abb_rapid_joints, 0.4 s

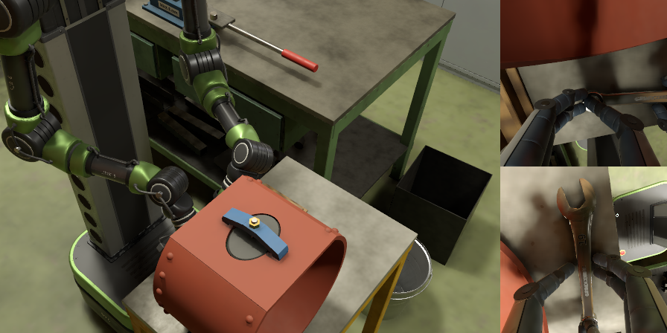R joints -21 -18 106 -21 -55 -139, 390 -128 17, -2 6 -100, -98 20 3, 26, tips 0 -22 145, 12 22 147, -12 21 147. L joints -26 -2 92 37 -83 90, 417 -4 28, 13 1 -99, -36 -93 -5, 0, tips 0 9 143, 12 -2 146, -12 -3 144. Torso joints 620. Base. Camera 980 -627 1169, -44 52 -73, 76 65 1
T_ROB_R: MoveAbsJ [-20.8,-17.9,105.6,-21.0,-54.6,-139.3], vmax, fine, tool0;
T_ROB_R: g_MoveTo 26.2;
T_ROB_R: Set_thumb [0.0,-21.7,145.1];
T_ROB_R: Set_index [11.5,22.0,146.9];
T_ROB_R: Set_middle [-11.5,21.3,146.9];
T_ROB_L: MoveAbsJ [-25.7,-1.6,92.4,36.7,-82.7,89.9], vmax, fine, tool0;
T_ROB_L: g_MoveTo 0.0;
T_ROB_L: Set_thumb [0.0,9.1,143.3];
T_ROB_L: Set_index [11.5,-2.4,145.6];
T_ROB_L: Set_middle [-11.5,-2.5,144.3];
Set_torso [620.4];
Set_base [0.0,0.0,0.0];

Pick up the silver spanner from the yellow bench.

T_ROB_R: MoveAbsJ [-20.7,-17.8,105.3,-20.8,-54.6,-139.4], vmax, fine, tool0;
T_ROB_R: g_MoveTo 15.8;
T_ROB_R: Set_thumb [0.0,-14.1,145.7];
T_ROB_R: Set_index [11.5,18.5,146.9];
T_ROB_R: Set_middle [-11.5,17.8,147.0];
T_ROB_L: MoveAbsJ [-25.7,-1.6,92.4,36.8,-82.8,89.9], vmax, fine, tool0;
T_ROB_L: Set_thumb [0.0,-12.1,131.8];
T_ROB_L: Set_index [11.5,18.9,133.2];
T_ROB_L: Set_middle [-11.5,11.6,136.9];
Set_base [0.1,0.0,0.0];
